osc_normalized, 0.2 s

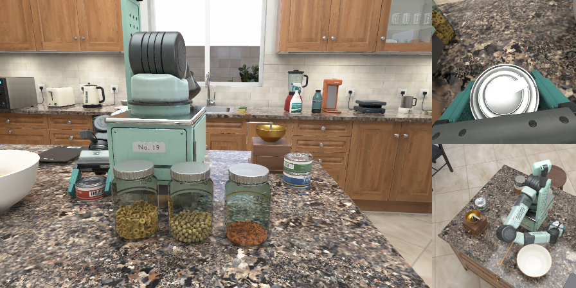R -203 -50 933, 11 -78 -61, -99 -14 0, 87. Camera 200 -750 1250, -8 97 -24, 100 8 1

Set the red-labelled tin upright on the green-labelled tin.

[-0.016, 0.021, 0.114, -0.008, -0.001, -0.036, -0.64]
